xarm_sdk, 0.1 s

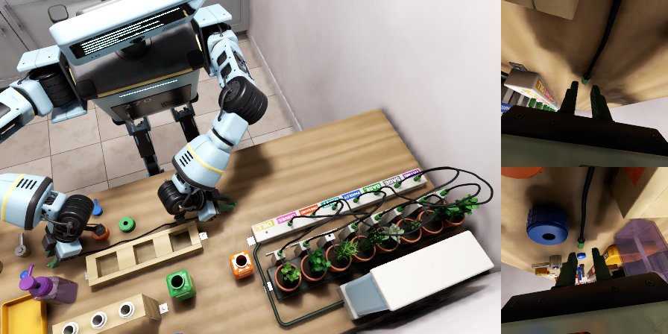R 481 -409 904, 14 -65 -74, 98 21 0, 27. L 508 106 895, 3 67 -74, -100 5 0, 23. Base. Camera 879 8 1833, -43 20 -88, 39 92 2
right.set_servo_cartesian([481.4, -408.8, 904.3, -179.7, 41.9, 102.6])
right.set_gripper_position(211)
left.set_servo_cartesian([508.0, 105.8, 894.6, -179.9, 42.1, -92.7])
left.set_gripper_position(180)
base.move(0.0, 0.0, 0.0)

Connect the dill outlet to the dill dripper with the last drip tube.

right.set_servo_cartesian([481.7, -416.9, 901.2, -179.8, 41.9, 102.6])
left.set_servo_cartesian([508.2, 110.9, 879.6, -179.9, 42.0, -92.7])
base.move(-0.1, 0.3, 0.0)
